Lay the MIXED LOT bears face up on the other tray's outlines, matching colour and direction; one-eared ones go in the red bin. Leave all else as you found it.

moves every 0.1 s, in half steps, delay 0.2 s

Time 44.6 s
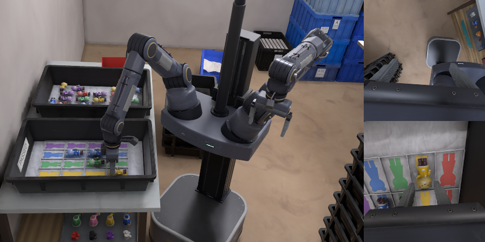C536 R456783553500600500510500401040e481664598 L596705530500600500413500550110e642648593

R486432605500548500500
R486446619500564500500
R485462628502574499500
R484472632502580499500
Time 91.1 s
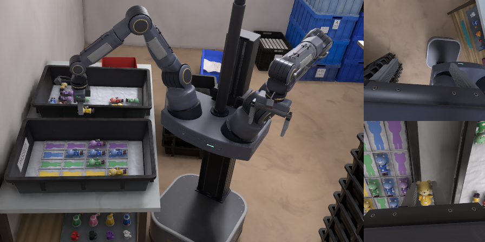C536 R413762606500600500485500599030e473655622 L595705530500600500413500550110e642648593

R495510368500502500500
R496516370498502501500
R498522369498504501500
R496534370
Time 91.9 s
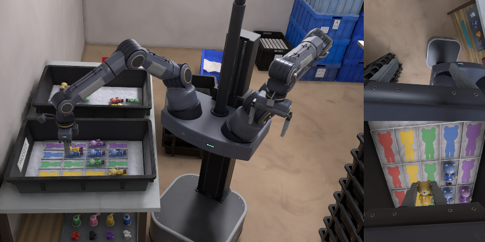C536 R411774552501600501488499599030e469680591 L596705530500600500413500550110e642648593

R499546484
R499522496
hold
R499498504
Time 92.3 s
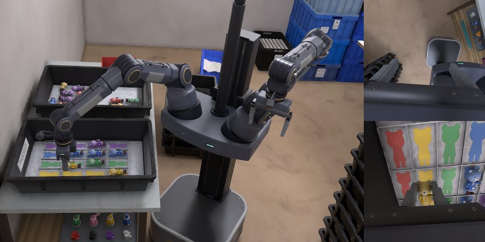C536 R411784546500600500488500599030e467689587 L596705530500600500413500550110e642648594

hold
hold
R501498502
hold
R501498504
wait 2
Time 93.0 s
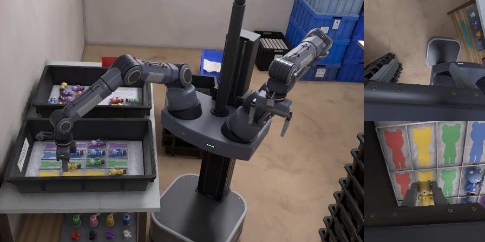C536 R411784546500600500488500599030e467688587 L596705530500600500413500550110e642648593

hold
R500520500500502500500
R500540500
R501544502
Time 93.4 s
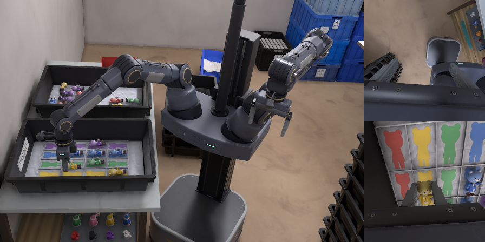C536 R411785546500600500488500599030e467689587 L596705530500600500413500550110e642648593

R501528502500500500510
R501512502
hold
hold
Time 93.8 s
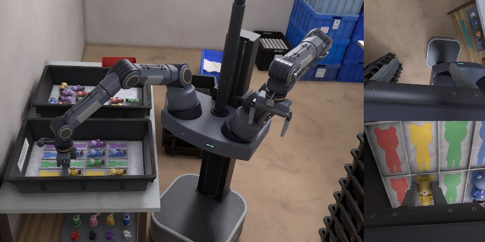C536 R411792546500600500489500599031e465693586 L596705530500600500413500550110e642648593

R501496502
R501480502
R501460504
R506432513e520454511
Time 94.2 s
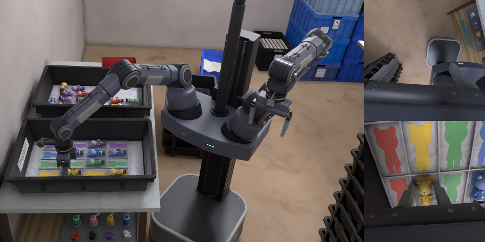C536 R411791546500600500489500599040e465693586 L596705530500600500413500550110e642648593

R513412528
R526408559
R538422591500502500500
R546438609
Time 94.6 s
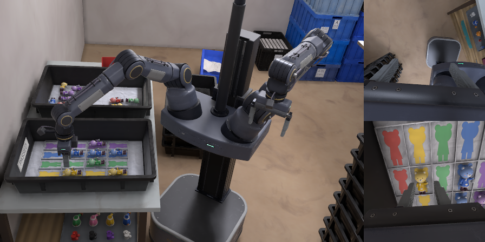C536 R413775553500600500489500599040e470678591 L596705530500600500413500550110e642648593

R549452621500502500500
R552468624502502499500
R553476628502504499500
R553482628
